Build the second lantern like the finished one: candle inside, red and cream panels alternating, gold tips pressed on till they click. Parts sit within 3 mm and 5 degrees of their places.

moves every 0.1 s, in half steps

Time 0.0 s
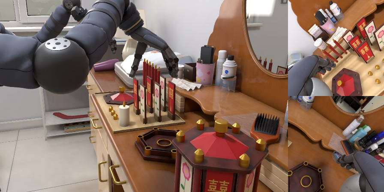C519 R507550447500600500598500518096t515488623i521606624m504606625r487607622l472604602e465527368 L454552547500600500402500482096t515512623i521394624m504394625r487393622l472396602e374558557

hold
hold
Li501500500r500511501l500502501
Li502500500m501500500r500542494l502524507
Li502500500m502500500r502563467l506554496
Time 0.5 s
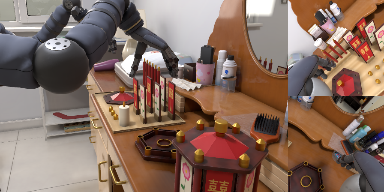C519 R507550447500600500598500518096t515488623i521606624m504606625r487607622l472604602e465527368 L454552547500600500402500482096t515512623i523395624m505394625r487424620l473412608e374558557

Lr503550448l507560468
Ll505537455
Ll501511465
Ll500500486
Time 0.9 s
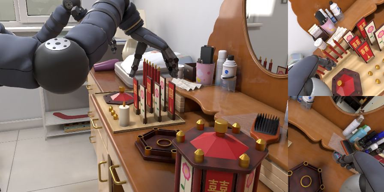C519 R507550447500600500598500518096t515488623i521606624m504606625r487607622l472604602e465527368 L454552547500600500402500482096t515512623i523394624m506394625r490461571l478462564e374558557

Lr500499495l500499494
B505500495
Lr500500498 B518500482
Lr500500499 B532499467
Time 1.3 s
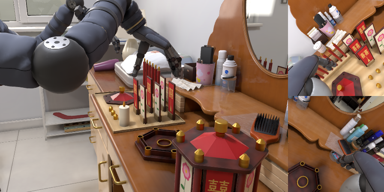C519 R511548443501600500599499515096t515488623i521606624m504606625r487607622l472604602e467527366 L461551545501600500401501485096t515512623i523394624m506394625r490460567l479461560e379558557

R512508496 L514504497 B537499461
B531499469
B516500485
R484488503 L482494504
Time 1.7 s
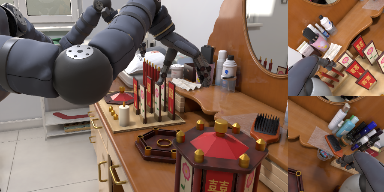C519 R527551432499600500600501507096t515488623i521606624m504606625r487607622l472604602e474527358 L485553537499600500400499493096t515512623i523394624m506394625r490460566l479461560e403558556

R476486506
hold
hold
hold
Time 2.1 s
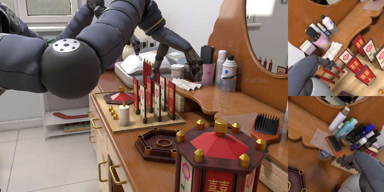C519 R523549433500600500600500508096t515488623i521606624m504606625r487607622l472604602e474527358 L480552538500600500400500492096t515512623i523394624m506394625r490460566l479461560e402558556

hold
hold
hold
L496496499
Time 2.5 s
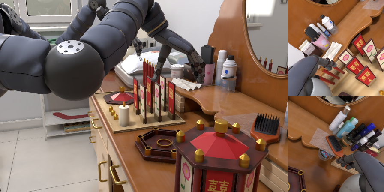C519 R523549433500600500600500508096t515488623i521606624m504606625r487607622l472604602e474527358 L480552538500600500400500492096t515512623i523394624m506394625r490460566l479461560e402558556

hold
L504490499e496482511
L500474500e494462521
L496468501e494458521
